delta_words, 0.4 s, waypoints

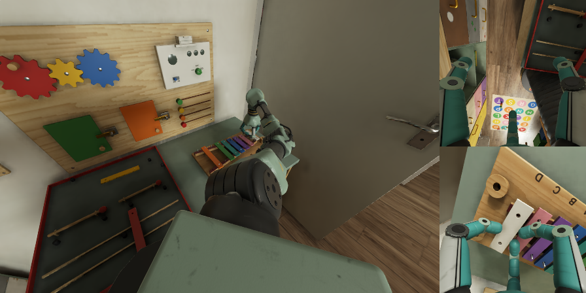R 182 529 694, 4 100 3, -82 5 -57, 26, tips 0 -28 134, 15 11 130, -12 11 130. L -566 300 -52, 0 100 0, 27 0 96, 142, tips 0 82 147, 71 -41 147, -71 -41 147. Base. Head -75 41. Camera 591, 0 66 75, 100 0 0

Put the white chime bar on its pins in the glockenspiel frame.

R left 2 down 9 tipaway 2 tipright 4 close 15t500509495i498496498m502494498 L right 0 B500500500 E501500
